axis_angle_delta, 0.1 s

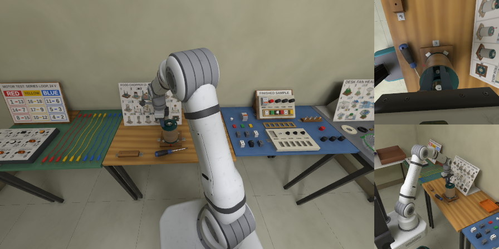R 581 156 156, 1 0 -100, 98 -18 1, 14. Base. Camera 5 134 710, 69 -15 -71, -21 -98 0

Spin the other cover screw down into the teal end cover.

position: 0.8 -0.8 0.1; rotation: -0.24 0.91 -0.34 0.4; gripper: 1.3
base: 0.0 0.0 0.0
